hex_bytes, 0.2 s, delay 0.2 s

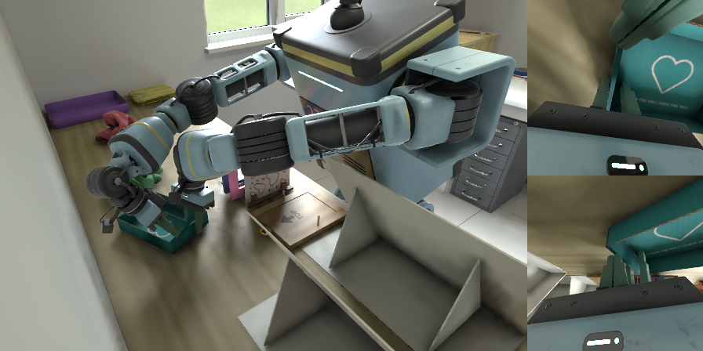R -244 573 652, 51 84 17, -58 19 80, 0. L -212 616 717, -8 99 -13, -85 0 53, 21. Base. Camera 1434, -2 54 84, 100 4 0

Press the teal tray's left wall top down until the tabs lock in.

8058497B47E28247BBF45800800800800800800CF7800800800
